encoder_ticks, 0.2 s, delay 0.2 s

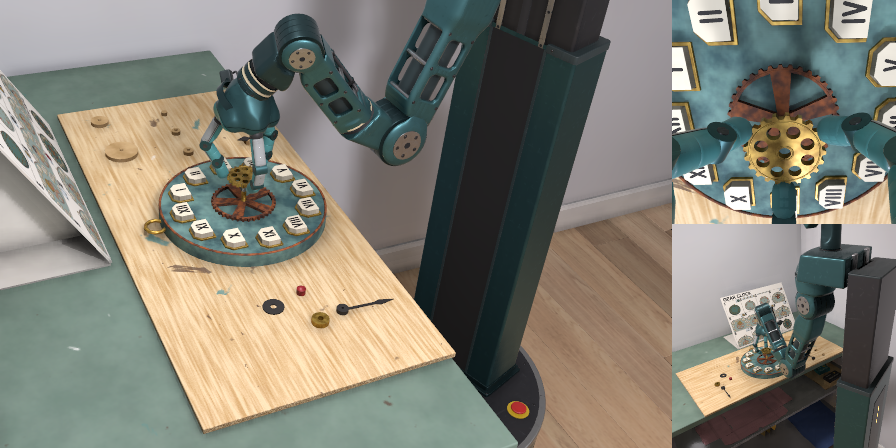R joints 16 16 127 -22 -107 -159, 425 -141 90, 0 0 -100, -64 77 0, 52, tips 0 -34 152, 30 17 152, -30 17 152. Torso joints 619. Base. Camera 1219 749 889, -61 -53 -60, -70 71 9
2232,2226,3494,1798,833,237,52,0,-34,152,30,17,152,-30,17,152,619,0,0,2048

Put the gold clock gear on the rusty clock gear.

2232,2211,3480,1801,861,249,38,0,-26,149,20,11,149,-20,12,148,619,0,0,2048
